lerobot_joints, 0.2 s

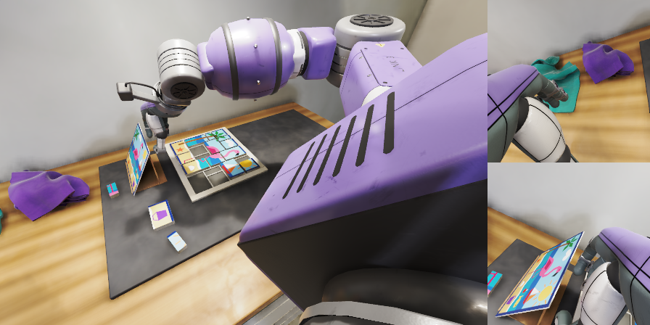R joints -19 104 53 119 62 -61 84, 539 -319 123, 14 22 -97, 88 -47 3, 31, tips 16 15 107, 16 78 107, 7 44 74, -10 41 66. L joints 121 14 -64 113 57 -115 82, 484 -31 206, 0 0 -100, -100 0 0, 96, tips 15 12 123, 21 -106 124, 4 -106 125, -13 -107 122. Torso joints 315. Base. Head -61 40. Camera 157 -74 405, 38 -67 -64, -87 -49 0
{"right_j1.pos": -19.1, "right_j2.pos": 104.2, "right_j3.pos": 52.8, "right_j4.pos": 119.4, "right_j5.pos": 61.9, "right_j6.pos": -60.9, "right_j7.pos": 84.0, "right_grip.pos": 32, "right_thumb_x.pos": 16.0, "right_thumb_y.pos": 15.2, "right_thumb_z.pos": 107.3, "right_index_x.pos": 16.0, "right_index_y.pos": 78.0, "right_index_z.pos": 107.4, "right_middle_x.pos": 6.5, "right_middle_y.pos": 43.6, "right_middle_z.pos": 74.0, "right_ring_x.pos": -9.7, "right_ring_y.pos": 40.6, "right_ring_z.pos": 65.9, "left_j1.pos": 120.9, "left_j2.pos": 14.4, "left_j3.pos": -63.7, "left_j4.pos": 112.9, "left_j5.pos": 56.8, "left_j6.pos": -115.1, "left_j7.pos": 81.7, "left_grip.pos": 100, "left_thumb_x.pos": 15.1, "left_thumb_y.pos": 12.0, "left_thumb_z.pos": 123.1, "left_index_x.pos": 21.1, "left_index_y.pos": -105.7, "left_index_z.pos": 124.2, "left_middle_x.pos": 4.0, "left_middle_y.pos": -106.2, "left_middle_z.pos": 125.3, "left_ring_x.pos": -12.5, "left_ring_y.pos": -106.9, "left_ring_z.pos": 121.6, "t1.pos": 314.7, "forward.pos": 0.0, "left.pos": 0.0, "turn_left.pos": 0.0, "pan.pos": -60.7, "tilt.pos": 40.0}

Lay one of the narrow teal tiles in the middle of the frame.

{"right_j1.pos": -22.2, "right_j2.pos": 116.8, "right_j3.pos": 52.9, "right_j4.pos": 114.3, "right_j5.pos": 62.5, "right_j6.pos": -59.7, "right_j7.pos": 89.9, "right_grip.pos": 32, "right_thumb_x.pos": 15.1, "right_thumb_y.pos": 15.6, "right_thumb_z.pos": 107.2, "right_index_x.pos": 15.4, "right_index_y.pos": 77.7, "right_index_z.pos": 107.4, "right_middle_x.pos": 6.6, "right_middle_y.pos": 43.6, "right_middle_z.pos": 74.1, "right_ring_x.pos": -9.7, "right_ring_y.pos": 40.6, "right_ring_z.pos": 66.0, "left_j1.pos": 120.8, "left_j2.pos": 14.4, "left_j3.pos": -63.7, "left_j4.pos": 112.9, "left_j5.pos": 56.8, "left_j6.pos": -115.0, "left_j7.pos": 81.7, "left_grip.pos": 100, "left_thumb_x.pos": 15.1, "left_thumb_y.pos": 12.0, "left_thumb_z.pos": 123.1, "left_index_x.pos": 21.1, "left_index_y.pos": -105.7, "left_index_z.pos": 124.2, "left_middle_x.pos": 4.0, "left_middle_y.pos": -106.2, "left_middle_z.pos": 125.3, "left_ring_x.pos": -12.5, "left_ring_y.pos": -106.9, "left_ring_z.pos": 121.6, "t1.pos": 314.6, "forward.pos": 0.0, "left.pos": 0.0, "turn_left.pos": 0.0, "pan.pos": -60.6, "tilt.pos": 40.0}
